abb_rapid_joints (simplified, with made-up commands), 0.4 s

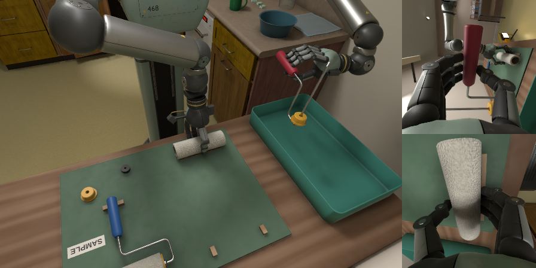R joints 94 10 -114 110 -68 -16 8, 451 -9 41, 21 0 -98, -98 -1 -21, 53, tips 0 -42 145, 23 30 147, 0 29 147, -23 30 147. L joints 87 72 -104 86 -53 91 19, 446 294 276, -24 -97 1, 0 -1 -100, 21, tips 0 22 144, 23 -17 146, 0 -17 146, -23 -17 146. Torso joints 783. Base. Camera 949 -224 677, -62 27 -74, 37 93 3
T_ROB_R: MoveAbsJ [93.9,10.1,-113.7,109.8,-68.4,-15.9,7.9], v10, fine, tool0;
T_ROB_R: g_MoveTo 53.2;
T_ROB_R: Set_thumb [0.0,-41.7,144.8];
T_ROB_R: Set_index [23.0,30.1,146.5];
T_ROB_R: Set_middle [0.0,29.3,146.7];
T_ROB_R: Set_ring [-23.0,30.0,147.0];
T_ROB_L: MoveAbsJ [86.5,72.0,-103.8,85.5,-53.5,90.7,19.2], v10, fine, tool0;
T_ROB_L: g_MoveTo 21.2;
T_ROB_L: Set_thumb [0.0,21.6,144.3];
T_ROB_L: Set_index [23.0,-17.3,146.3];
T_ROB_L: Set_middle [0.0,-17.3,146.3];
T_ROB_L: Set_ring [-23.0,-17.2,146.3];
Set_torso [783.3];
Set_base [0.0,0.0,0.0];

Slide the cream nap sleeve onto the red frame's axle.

T_ROB_R: MoveAbsJ [94.0,10.1,-113.7,109.9,-68.4,-16.0,7.9], v10, fine, tool0;
T_ROB_R: g_MoveTo 34.4;
T_ROB_R: Set_thumb [0.0,-2.9,132.7];
T_ROB_R: Set_index [23.0,10.1,141.3];
T_ROB_R: Set_middle [0.0,10.0,141.4];
T_ROB_R: Set_ring [-23.0,10.1,141.5];
T_ROB_L: MoveAbsJ [86.5,72.0,-103.8,85.5,-53.5,90.7,19.1], v10, fine, tool0;
T_ROB_L: g_MoveTo 6.2;
T_ROB_L: Set_thumb [0.0,-10.5,128.0];
T_ROB_L: Set_index [23.0,0.1,139.7];
T_ROB_L: Set_middle [0.0,0.1,139.7];
T_ROB_L: Set_ring [-23.0,0.1,139.8];
Set_base [0.0,-0.1,0.0];
